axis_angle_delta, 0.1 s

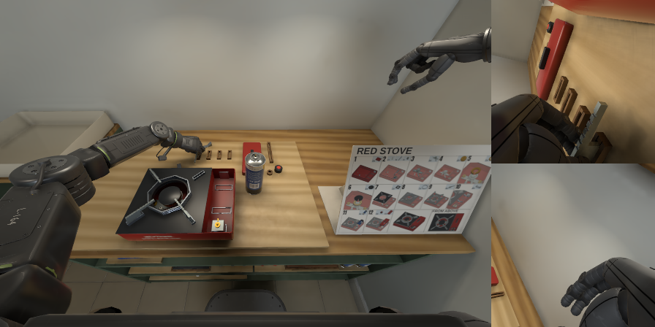R 523 -359 408, 26 16 -95, 81 51 30, 20, tips 13 23 104, 20 56 106, 5 56 105, -8 34 56, -18 33 50. L 669 218 46, 47 1 -88, -1 100 0, 6, tips 13 -30 105, 21 -48 106, 6 -50 106, -9 -34 56, -18 -33 50. Base. Head 0 48. Camera 133 -1 567, 67 0 -74, 0 -100 0

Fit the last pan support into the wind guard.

right position: 0.0 0.0 0.0; gripper: 1.9; thumb: 0.0 0.0 0.0; middle: 0.0 0.0 0.0; ring: 0.0 0.0 0.0; little: 0.0 0.0 0.0
left position: 0.0 0.0 0.0; gripper: 0.0; thumb: 0.0 -0.5 0.0; index: -0.1 0.5 0.0; middle: 0.0 0.6 -0.1; ring: 0.0 0.0 -0.1; little: 0.0 0.0 0.0
base: 0.0 0.0 0.0
